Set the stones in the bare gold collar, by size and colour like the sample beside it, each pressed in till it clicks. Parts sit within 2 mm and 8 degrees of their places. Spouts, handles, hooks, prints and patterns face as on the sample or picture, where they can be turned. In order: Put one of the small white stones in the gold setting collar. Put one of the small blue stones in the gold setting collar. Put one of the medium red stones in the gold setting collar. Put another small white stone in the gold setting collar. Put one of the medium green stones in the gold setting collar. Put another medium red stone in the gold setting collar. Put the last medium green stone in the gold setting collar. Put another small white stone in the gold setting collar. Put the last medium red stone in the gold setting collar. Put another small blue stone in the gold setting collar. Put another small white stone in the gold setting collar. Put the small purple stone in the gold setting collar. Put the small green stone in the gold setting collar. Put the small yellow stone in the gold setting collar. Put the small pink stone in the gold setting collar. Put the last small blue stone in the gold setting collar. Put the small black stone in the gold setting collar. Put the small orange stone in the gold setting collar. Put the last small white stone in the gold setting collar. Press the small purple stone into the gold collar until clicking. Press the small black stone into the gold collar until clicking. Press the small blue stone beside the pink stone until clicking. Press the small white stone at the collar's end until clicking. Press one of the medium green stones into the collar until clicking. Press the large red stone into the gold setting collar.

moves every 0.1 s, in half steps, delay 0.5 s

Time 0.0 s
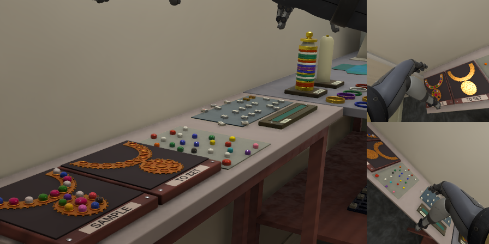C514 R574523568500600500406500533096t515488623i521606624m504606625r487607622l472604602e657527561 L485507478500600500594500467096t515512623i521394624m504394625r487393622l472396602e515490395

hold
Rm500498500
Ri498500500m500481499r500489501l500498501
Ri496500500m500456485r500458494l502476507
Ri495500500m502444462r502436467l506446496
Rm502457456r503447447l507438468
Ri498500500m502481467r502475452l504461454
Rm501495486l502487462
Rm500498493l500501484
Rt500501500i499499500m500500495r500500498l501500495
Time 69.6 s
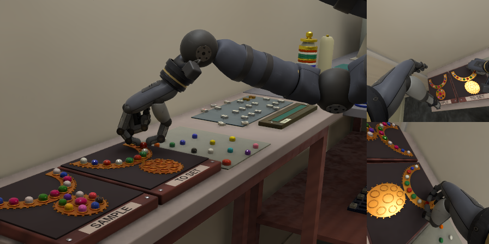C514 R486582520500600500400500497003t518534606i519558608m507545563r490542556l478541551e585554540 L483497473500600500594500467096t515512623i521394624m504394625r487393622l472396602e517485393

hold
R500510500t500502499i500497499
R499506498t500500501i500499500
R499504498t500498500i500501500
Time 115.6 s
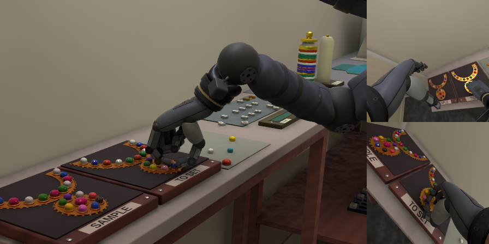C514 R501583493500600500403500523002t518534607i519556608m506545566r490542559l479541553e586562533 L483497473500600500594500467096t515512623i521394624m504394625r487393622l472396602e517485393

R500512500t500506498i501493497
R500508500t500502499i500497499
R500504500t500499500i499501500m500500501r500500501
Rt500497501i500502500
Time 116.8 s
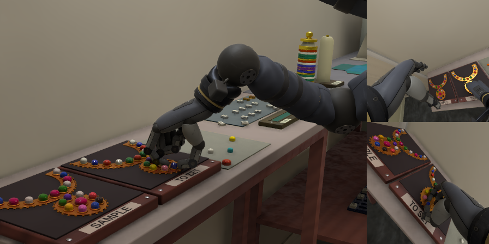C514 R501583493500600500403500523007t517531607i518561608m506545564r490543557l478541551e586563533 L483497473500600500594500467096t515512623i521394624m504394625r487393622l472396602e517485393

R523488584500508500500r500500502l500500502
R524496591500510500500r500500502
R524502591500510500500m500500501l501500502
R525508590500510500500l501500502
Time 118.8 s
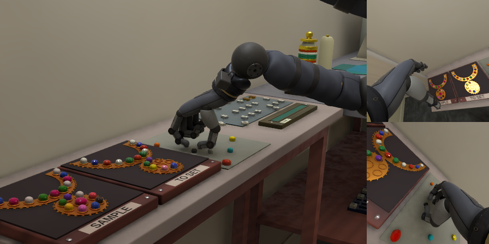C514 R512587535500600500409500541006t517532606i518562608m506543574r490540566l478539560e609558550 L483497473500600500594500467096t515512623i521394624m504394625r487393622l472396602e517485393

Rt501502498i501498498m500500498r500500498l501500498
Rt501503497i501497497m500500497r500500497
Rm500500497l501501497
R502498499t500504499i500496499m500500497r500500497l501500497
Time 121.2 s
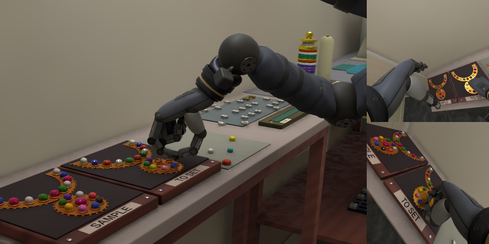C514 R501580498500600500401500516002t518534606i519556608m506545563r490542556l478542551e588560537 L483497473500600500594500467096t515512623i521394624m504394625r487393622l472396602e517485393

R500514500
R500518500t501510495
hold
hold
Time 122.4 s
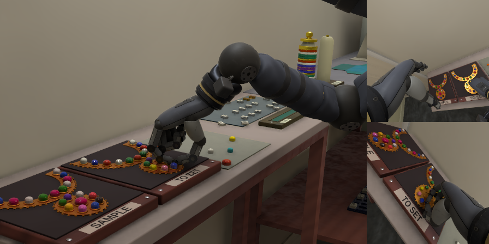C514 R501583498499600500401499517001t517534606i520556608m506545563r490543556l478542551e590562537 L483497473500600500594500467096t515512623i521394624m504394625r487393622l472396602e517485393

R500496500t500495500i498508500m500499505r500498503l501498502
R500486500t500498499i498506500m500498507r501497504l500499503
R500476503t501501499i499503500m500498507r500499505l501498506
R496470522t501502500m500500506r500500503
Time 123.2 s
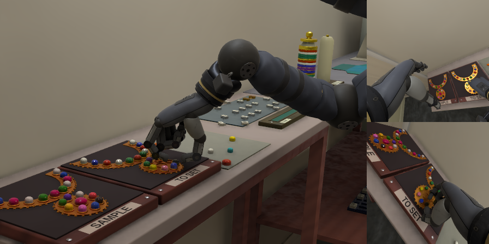C514 R501582498500600500401500516011t517528606i518564608m506544567r490541558l478540553e589561537 L483497473500600500594500467096t515512623i521394624m504394625r487393622l472396602e517485393

R479500595r500500502
R481506594r500500502
R482514592
R483526578
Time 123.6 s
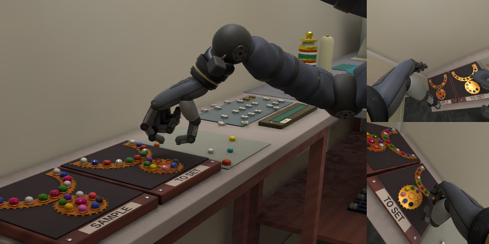C514 R499576510500600500401500516009t517530606i518564608m506543574r490541562l478540557e589557541 L483497473500600500594500467096t515512623i521394624m504394625r487393622l472396602e517485393

R487536562r500499501
R493538535
R498530513
R500516500
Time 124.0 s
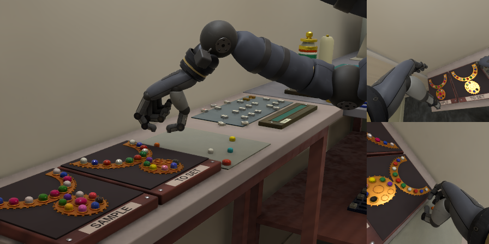C514 R494577531500600500401500516009t518530606i518564608m506543574r490541565l479539560e593553546 L483497473500600500594500467096t515512623i521394624m504394625r487393622l472396602e517485393

hold
hold
R500500500
R500502500t500504500i500496500
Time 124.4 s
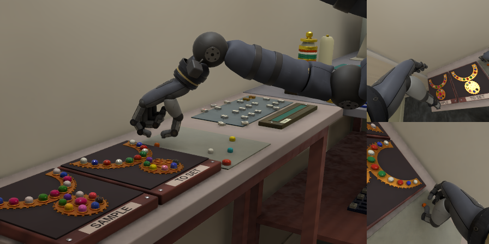C514 R492585543500600499401500516009t517530606i518564608m506543574r490540566l479539560e594553547 L483497473500600500594500467096t515512623i521394624m504394625r487393622l472396602e517485393

R500510500t500505500i500495500
R500518500
Ri501495500
R502504499i501495500
Rt500501500i501495500
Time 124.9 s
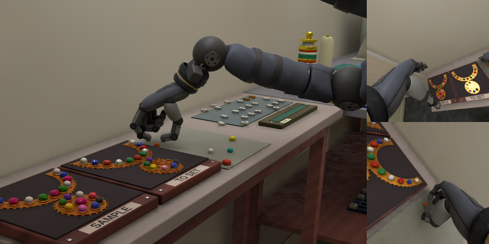C514 R492586543500600500401500516009t518530606i518564608m506543574r490540566l479539560e594554546 L483497473500600500594500467096t515512623i521394624m504394625r487393622l472396602e517485393

Rt500498499i500499499
Rt501502498i500498498m500500499r500501499l500501499
Rt501504497i500497497m500500497r500500497l501500497
hold
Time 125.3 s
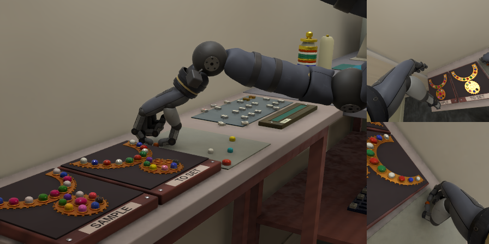C514 R492588543500600500401500516002t518535606i518559608m506543574r490540566l479539560e595555546 L483497473500600500594500467096t515512623i521394624m504394625r487393622l472396602e517485393

Rt500505498m500500497r500500497l501500497
R500496500i501496498m500500497r500500497l501500497
R499480498m500500497r500500497
R501462492m500500497r500500497l500500498
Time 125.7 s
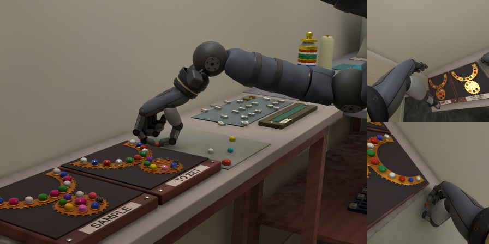C514 R492588542500600500401500516001t517534606i519557608m506543574r490540566l479539560e595555546 L483497473500600500594500467096t515512623i521394624m504394625r487393622l472396602e517485393

R507450465m500500497r500500497l500500498
R511446437
R513462417m500500497r500501498l500501498
R515480407e485504489
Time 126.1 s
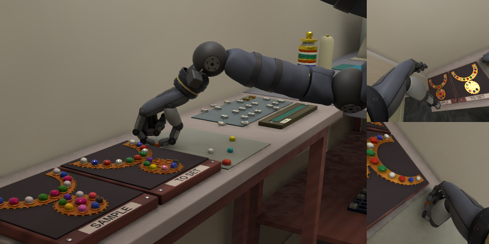C514 R492588543500600500401500516001t518534606i519557607m507543570r490540562l479539556e595555546 L483497473500600500594500467096t515512623i521394624m504394625r487393622l472396602e517485393

R516492403
R515498405i500495499m500501498r499501499l500501499
R515506410
R514512424
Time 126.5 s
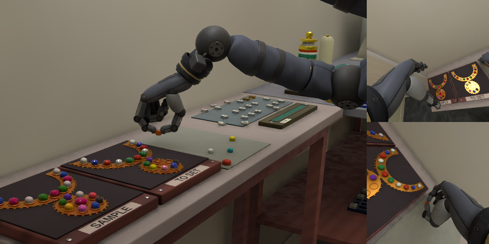C514 R493578535499600500401499516001t518534606i519557607m507543566r490540559l479539553e593553546 L483497473500600500594500467096t515512623i521394624m504394625r487393622l472396602e517485393

R509516450i501495497m500501499r500501499l500501499
R505518475
R501514492
hold
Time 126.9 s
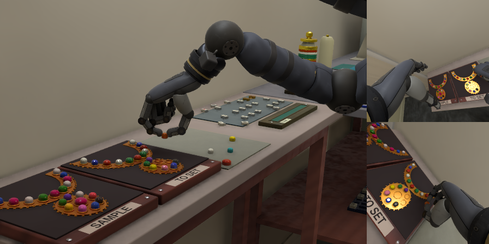C514 R497576514499600500401499516001t518534606i519557608m507544564r490541558l479540552e590555542 L483497473500600500594500467096t515512623i521394624m504394625r487393622l472396602e517485393

hold
hold
R500508500t500507497i501493496m500500501r500501500
R501518502t501509496i502491495
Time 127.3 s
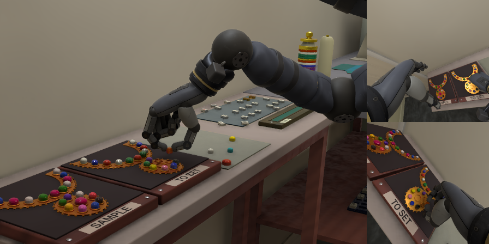C514 R499579503500600500401500516002t518534606i518557608m507545562r490542556l478542551e588559538 L483497473500600500594500467096t515512623i521394624m504394625r487393622l472396602e517485393

R501518502t501510495
R500512500t501511495i502490495
R500512500
R500516500
R500516500
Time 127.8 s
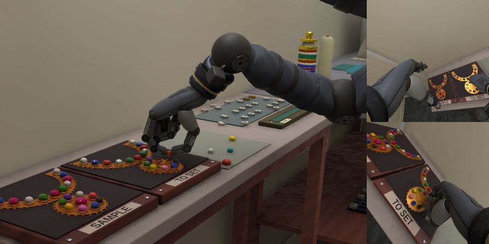C514 R499580502500600500401500516002t518534606i518557608m507545562r490542556l478542551e588559538 L483497473500600500594500467096t515512623i521394624m504394625r487393622l472396602e517485393

hold
hold
R502510499t501505498i501495498
R502506499t500501500i500499500
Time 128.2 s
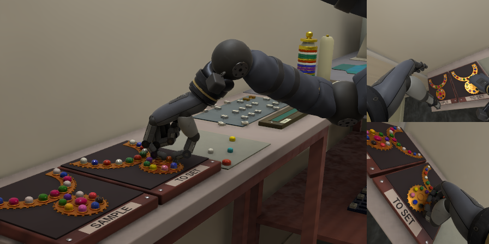C514 R499583503499600500401499516002t517534606i519556608m507545563r490543556l478542551e589560538 L483497473500600500594500467096t515512623i521394624m504394625r487393622l472396602e517485393

R500504500t500498500i500501500
R502502499t500497501i500503500
Rt500495500i499505500
R500496500i499508500m500499503r500499502l500499501
R500486500t500498499m500499506r500498504l501497503
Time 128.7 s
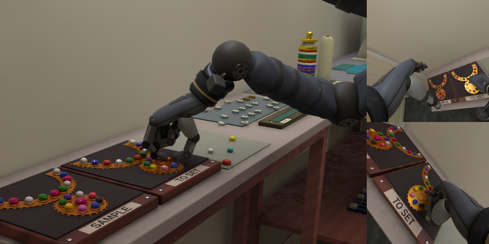C514 R499583503499600500401499516002t517534606i519556608m507545563r490543556l478542551e589560538 L483497473500600500594500467096t515512623i521394624m504394625r487393622l472396602e517485393

R503476503m500498507r500499503l501498505
R514470522500504500500i500501500m500499507r500499506
R529470546500506500500m500500505r500499505l500500502
R546480568500508500500i500499500r500499505l500501503
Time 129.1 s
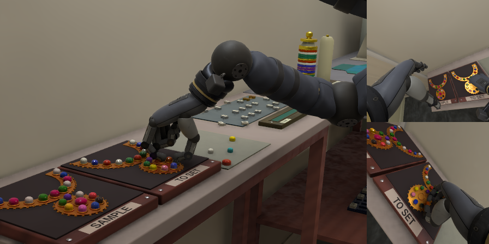C514 R499583502500600500401500516006t517531607i519559608m507545563r490543556l478542551e589560538 L483497473500600500594500467096t515512623i521394624m504394625r487393622l472396602e517485393

R557492583500512500500m500500502r500500502e569484551
R560502591500514500500r500500502l500500503
R561508588500512500500
R552526574502512499500
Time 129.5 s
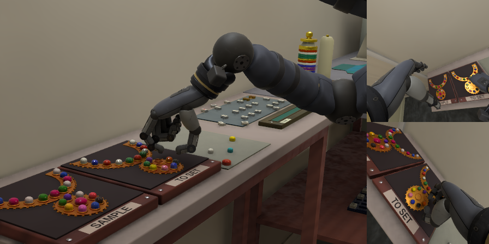C514 R500579504500600500402500518010t517529606i518565608m507543570r490541561l479539555e589559539 L483497473500600500594500467096t515512623i521394624m504394625r487393622l472396602e517485393

R539538559502512499500
R522540534499510498500
R509532513500506500500
R501520502500504500500
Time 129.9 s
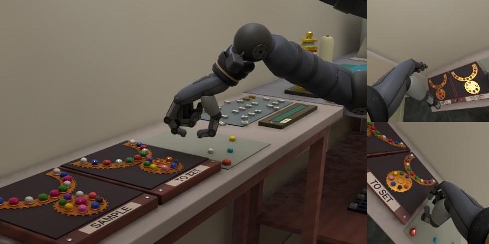C514 R511576522499600500403499526010t517529606i518564608m507543574r490540565l478540558e604556550 L483497473500600500594500467096t515512623i521394624m504394625r487393622l472396602e517485393

hold
hold
hold
R500510500t500505500i500495500
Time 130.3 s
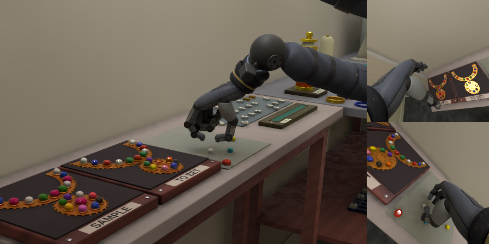C514 R520583535500600500406500534010t517529606i518564608m507543574r490540566l478539559e617555554 L483497473500600500594500467096t515512623i521394624m504394625r487393622l472396602e517485393

R500518500
R500514500i500495500
Ri500495500
Rt500501500i500495500
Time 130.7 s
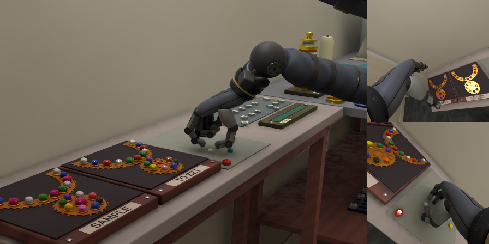C514 R521586535500600500407500536010t517529606i518564608m507543574r490540566l478539559e618556554 L483497473500600500594500467096t515512623i521394624m504394625r487393622l472396602e517485393

Rt500502500i500495500
Rt500499500i500499499
Rt501502498i501498497m500500498r500500498l501500499
Ri501497497m500500497r500500497l501500497
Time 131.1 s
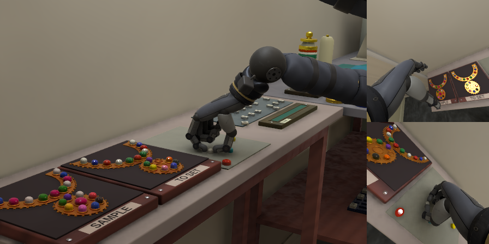C514 R521589535500600500407500536003t517534606i518559608m507543574r490540566l478539559e618556553 L483497473500600500594500467096t515512623i521394624m504394625r487393622l472396602e517485393

Rt501504498i501496499m500500497
R500496500m500500497r500500497
R499480498500508500500t500504498i501495498m500500497r500500497l500500498
R493462492500520500500t500505498i501494497m500500497l500500498
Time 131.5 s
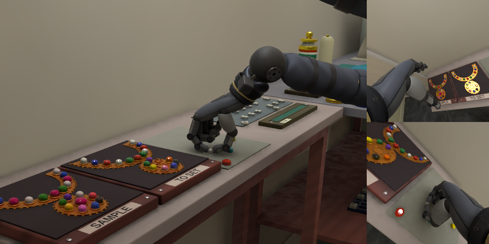C514 R521588535500600500407500536001t517533607i518556608m507543574r490540566l478539559e618556553 L483497473500600500594500467096t515512623i521394624m504394625r487393622l472396602e517485393

R478450472500528500500m500500497r500500497l500501498
R459446450502534499500
R445460434502536499500m500500497r500501497l500501498
R438480426500536500500
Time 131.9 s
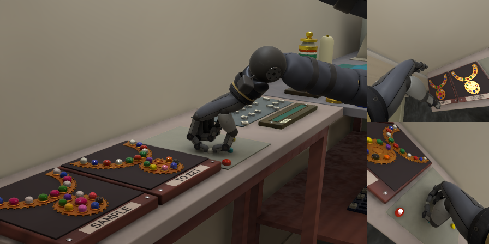C514 R521588535500600500407500536001t518534606i519556608m507543570r490540563l479539556e618556553 L483497473500600500594500467096t515512623i521394624m504394625r487393622l472396602e517485393

R437494422500536500500
R439498424502536499500m500501498r499501498l500501498e403498423
R444504430502536499500e414492423
R450510440501536502500e433494426
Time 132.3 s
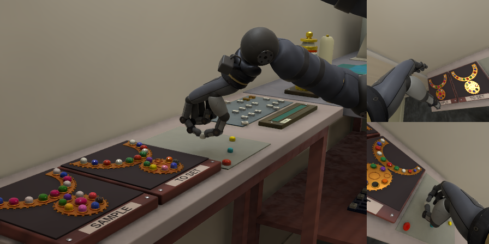C514 R514577528500600500417500556001t518534606i519556608m507543567r490540560l479540554e606558549 L483497473500600500594500467096t515512623i521394624m504394625r487393622l472396602e517485393

R467518460501528502500m500501499r500502499
R484520479500520500500
R495512494
hold
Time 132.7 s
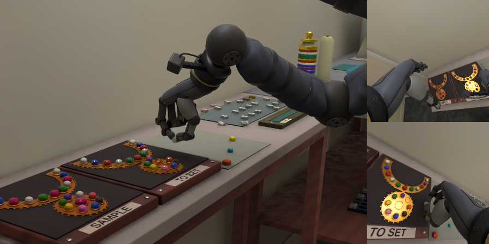C514 R500576511500600500436500577001t518534606i519556608m507544564r490541557l478541552e582559533 L483497473500600500594500467096t515512623i521394624m504394625r487393622l472396602e517485393

R501500502500500500500
hold
R500502500
R503508500
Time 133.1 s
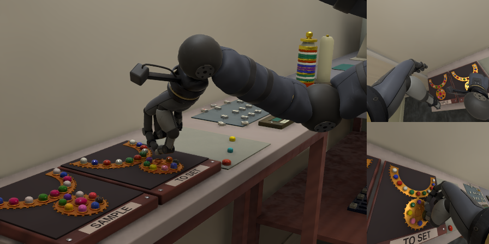C514 R494579503500600500452500588001t518534606i519556608m507545563r490543556l478542551e572559520 L483497473500600500594500467096t515512623i521394624m504394625r487393622l472396602e517485393

R503516500
R501516502
R501514502
R500512500
R502514499
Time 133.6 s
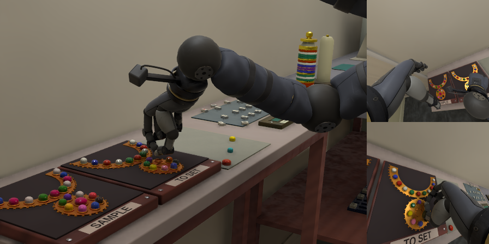C514 R494580504500600500453500588002t518534606i519556608m507545563r490543556l478542551e572559520 L483497473500600500594500467096t515512623i521394624m504394625r487393622l472396602e517485393

R500516500
R500514500
hold
hold
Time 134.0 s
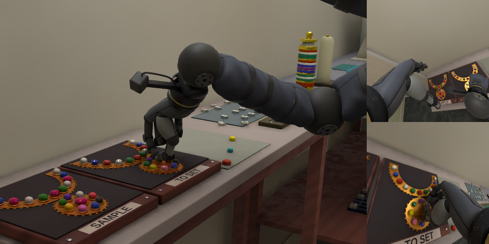C514 R494583504500600500453500588002t517534606i519556608m507545563r490543556l478542551e573560520 L483497473500600500594500467096t515512623i521394624m504394625r487393622l472396602e517485393

R500508500t501503499i500497499
R500504500t500500501i500499500
R500502500t500498500i500501500
R500500500t500497500i500503500
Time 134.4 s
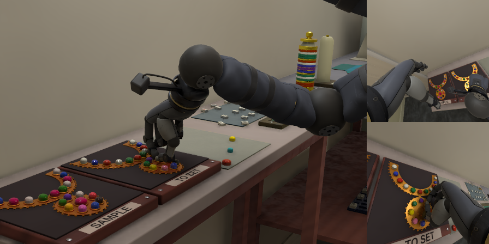C514 R495583504499600500453500588002t517534606i519556608m507545563r490543556l478542551e573561520 L484497473500600500594500467096t515512623i521394624m504394625r487393622l472396602e517485393

Rt500497500
R500496500t500499500i500503500m500500501
R500486500i499503500m500499505r500499502l500499501
R500478500t500501500m500498507r500498506l501498505
R500484500m500498508r500498505l500498504
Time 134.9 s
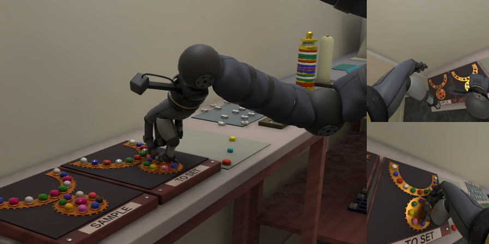C514 R495583504500600500453500588003t517533606i519557607m507545563r490543556l478542551e573561520 L483497473500600500594500467096t515512623i521394624m504394625r487393622l472396602e517485393

Rm500500506r500498504l501498504
Rr500498503l501498503
Rr500499503l501499503
R502500499500498500500t500504500i500496500m499500502r500500504l500501503
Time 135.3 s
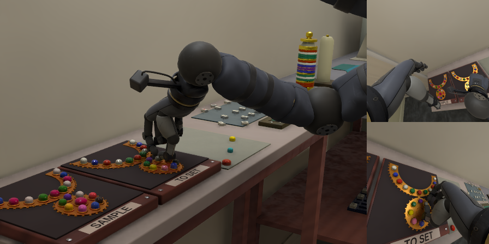C514 R495581504500600500453500588006t517531606i519561608m507544566r490542557l478541551e573560520 L483497473500600500594500467096t515512623i521394624m504394625r487393622l472396602e517485393

R500498500500484500500t500505500i500495500
R500498500500468500500
R500500500500462500500i500495500
R500500500498462501500i500495500e520496533
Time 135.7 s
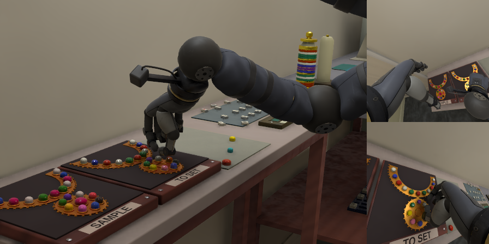C514 R494580504500600500453500588006t517532606i518562608m507544573r490540563l479538557e572559520 L483497473500600500594500467096t515512623i521394624m504394625r487393622l472396602e517485393

R498498501498462501500t500501500i500495500
R497496500500462500500t500502500i500495499
R499498498500462500500t500503500
R499498498500462500500t500504500
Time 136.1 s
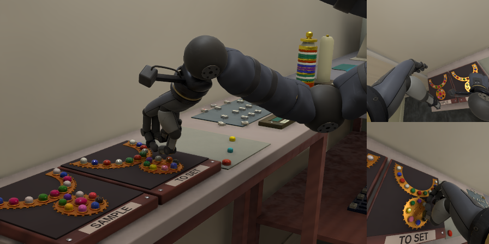C514 R494580504500600500439500579000t517536606i518558608m506543574r490540566l478539559e574560522 L483497473500600500594500467096t515512623i521394624m504394625r487393622l472396602e517485393

R498498501500462500500t500504500i500499500
R498498501498464501500t501500500
R500500500498478501500t501502498i501497498m500500498r500501499l500500499
Ri501496498m500500497r500500497l500500498
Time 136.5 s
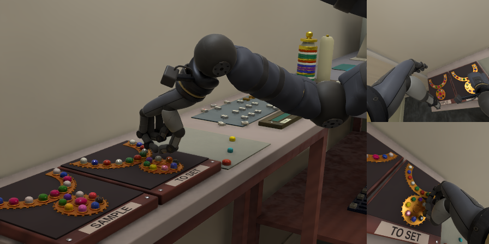C514 R494580503500600500419500558000t517538606i519553608m506543574r490540566l479539559e578559529 L483497473500600500594500467096t515512623i521394624m504394625r487393622l472396602e517485393

Rt500503498i501495498l500500497
Rt500502499i500497499m500500497r500500497
Rm500500497l501501498
R500510500r500501498
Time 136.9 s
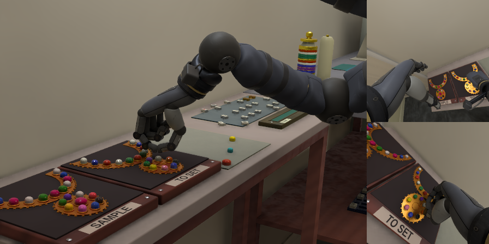C514 R494579504500600500406500534000t517540607i519553608m506543574r490540566l478539559e582558534 L483497473500600500594500467096t515512623i521394624m504394625r487393622l472396602e517485393

R500522500
R502544499
R502556499t500502499i500498499m500501499
R503558500t501505499i500496499
